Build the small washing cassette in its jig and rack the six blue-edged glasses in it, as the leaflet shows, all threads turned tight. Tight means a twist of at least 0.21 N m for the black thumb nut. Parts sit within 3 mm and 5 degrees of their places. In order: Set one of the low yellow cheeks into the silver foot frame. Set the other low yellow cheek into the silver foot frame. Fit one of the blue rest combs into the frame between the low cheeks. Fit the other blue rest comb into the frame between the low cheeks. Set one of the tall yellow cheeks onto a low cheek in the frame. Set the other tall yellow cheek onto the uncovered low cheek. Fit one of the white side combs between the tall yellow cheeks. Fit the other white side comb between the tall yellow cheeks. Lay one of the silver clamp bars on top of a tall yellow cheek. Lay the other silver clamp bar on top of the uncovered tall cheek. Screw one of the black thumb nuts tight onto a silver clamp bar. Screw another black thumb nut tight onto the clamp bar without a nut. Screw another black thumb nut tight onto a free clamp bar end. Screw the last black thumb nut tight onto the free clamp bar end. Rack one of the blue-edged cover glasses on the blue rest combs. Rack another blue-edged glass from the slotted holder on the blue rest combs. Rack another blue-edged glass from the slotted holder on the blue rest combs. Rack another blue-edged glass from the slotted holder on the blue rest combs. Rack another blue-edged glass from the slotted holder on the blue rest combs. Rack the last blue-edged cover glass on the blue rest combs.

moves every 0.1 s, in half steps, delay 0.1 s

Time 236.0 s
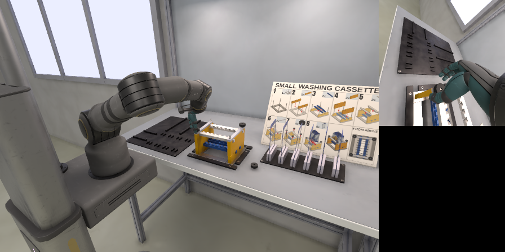C523 R495593459500600500478500597045t513511604i518568605m503568605e470528366

R502500555
R532500542
R546500524
R549502512
R549502497t492498500
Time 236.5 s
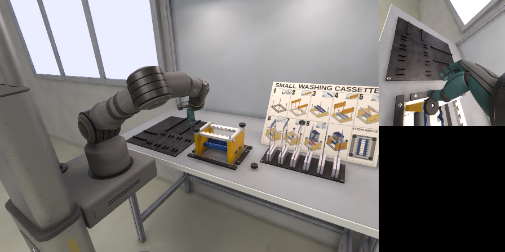C523 R496593468500600500478500598042t520514604i518568605m503568605e474527373

R547502481t490494501
R535502463t491491501
R519502450t494489500
R496500448t499494500
R480500455t503499500
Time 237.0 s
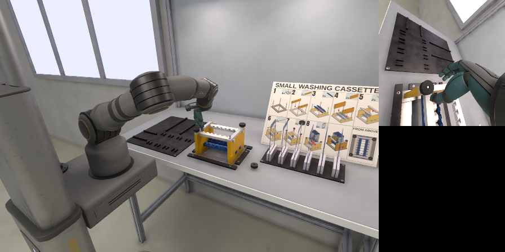C523 R503593463500600500478500598047t509509604i518568605m503568605e475529372

R476500466t504502500
R481500479e483500478
R489500489e491502485
R495500496e497504492
hold
